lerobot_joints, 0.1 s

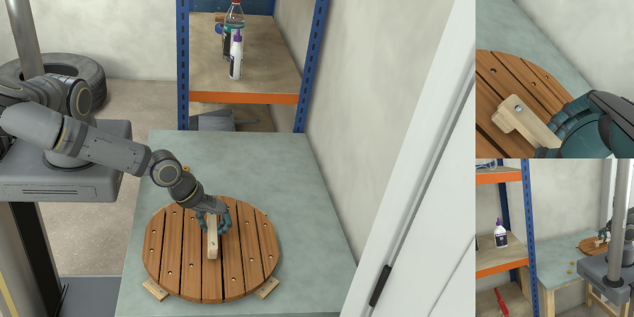R joints 104 63 71 125 88 -25 -156, 412 -192 67, 0 2 -100, 100 2 0, 17, tips 13 25 104, 18 54 105, 3 55 105. Torso joints 572. Base. Camera 379 -878 759, 9 81 -58, 100 -6 7
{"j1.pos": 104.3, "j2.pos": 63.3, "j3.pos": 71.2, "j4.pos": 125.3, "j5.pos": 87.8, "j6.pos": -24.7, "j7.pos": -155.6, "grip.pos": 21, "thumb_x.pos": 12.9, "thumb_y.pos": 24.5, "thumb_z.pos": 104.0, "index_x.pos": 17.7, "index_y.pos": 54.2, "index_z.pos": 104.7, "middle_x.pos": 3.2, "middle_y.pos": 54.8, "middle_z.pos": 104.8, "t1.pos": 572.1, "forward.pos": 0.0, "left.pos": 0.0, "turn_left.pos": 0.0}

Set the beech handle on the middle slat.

{"j1.pos": 103.8, "j2.pos": 63.4, "j3.pos": 70.4, "j4.pos": 125.2, "j5.pos": 86.6, "j6.pos": -24.3, "j7.pos": -154.7, "grip.pos": 3, "thumb_x.pos": 13.0, "thumb_y.pos": 37.5, "thumb_z.pos": 100.0, "index_x.pos": 17.4, "index_y.pos": 45.8, "index_z.pos": 102.1, "middle_x.pos": 3.4, "middle_y.pos": 50.4, "middle_z.pos": 103.3, "t1.pos": 572.1, "forward.pos": 0.0, "left.pos": -0.1, "turn_left.pos": 0.0}
